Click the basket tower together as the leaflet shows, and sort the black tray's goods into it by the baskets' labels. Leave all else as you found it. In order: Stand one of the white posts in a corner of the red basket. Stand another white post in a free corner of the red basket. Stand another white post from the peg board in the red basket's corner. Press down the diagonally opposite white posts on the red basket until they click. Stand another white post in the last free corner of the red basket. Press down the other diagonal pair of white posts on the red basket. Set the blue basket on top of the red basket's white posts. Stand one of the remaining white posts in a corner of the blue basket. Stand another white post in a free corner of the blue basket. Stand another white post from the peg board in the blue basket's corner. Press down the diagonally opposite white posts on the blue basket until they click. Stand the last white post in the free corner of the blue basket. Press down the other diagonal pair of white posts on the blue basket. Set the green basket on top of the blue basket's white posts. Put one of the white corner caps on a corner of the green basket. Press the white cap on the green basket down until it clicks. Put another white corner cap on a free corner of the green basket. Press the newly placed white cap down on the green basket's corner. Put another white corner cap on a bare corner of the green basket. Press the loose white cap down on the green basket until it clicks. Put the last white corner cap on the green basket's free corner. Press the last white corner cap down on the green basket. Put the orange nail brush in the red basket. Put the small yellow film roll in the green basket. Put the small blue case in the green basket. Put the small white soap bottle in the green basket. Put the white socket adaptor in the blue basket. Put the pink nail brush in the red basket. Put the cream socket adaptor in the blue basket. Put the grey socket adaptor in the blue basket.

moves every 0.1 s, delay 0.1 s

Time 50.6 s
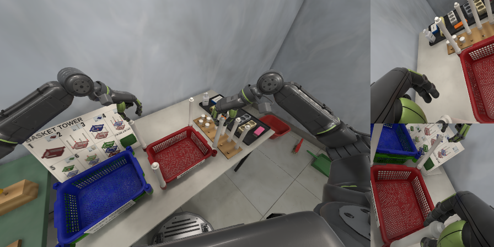C547 R534598343500600500403500526013t515532625i523560625m507559626r490543556l478542551e609575292 L439593350500600500438500421036t515479625i524428626m506428625r490460566l479461560e377564274 E490547

hold
hold
hold
hold
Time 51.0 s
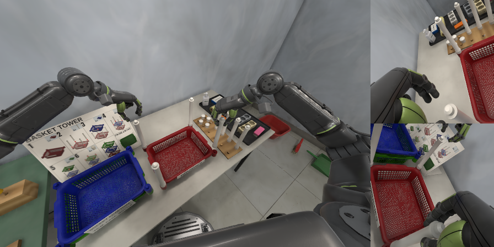C547 R534598343500600500403500526013t515532625i523560625m507559626r490543556l478542551e609575292 L439593350500600500438500421036t515479625i524428626m506428625r490460566l479461560e377564274 E490547

hold
hold
hold
hold
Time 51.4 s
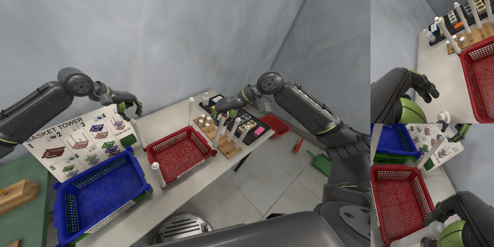C547 R534598343500600500403500526013t515532625i523560625m507559626r490543556l478542551e609575292 L439593350500600500438500421036t515479625i524428626m506428625r490460566l479461560e377564274 E490547

hold
hold
hold
hold
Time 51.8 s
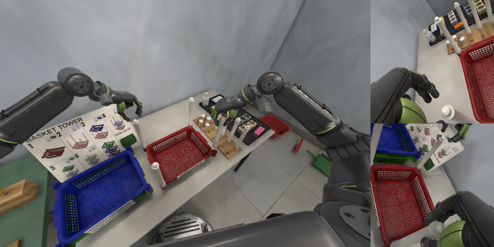C547 R534598343500600500403500526013t515532625i523560625m507559626r490543556l478542551e609575292 L439593350500600500438500422036t515479625i524428626m506428625r490460566l479461560e377564274 E490547

hold
hold
hold
hold
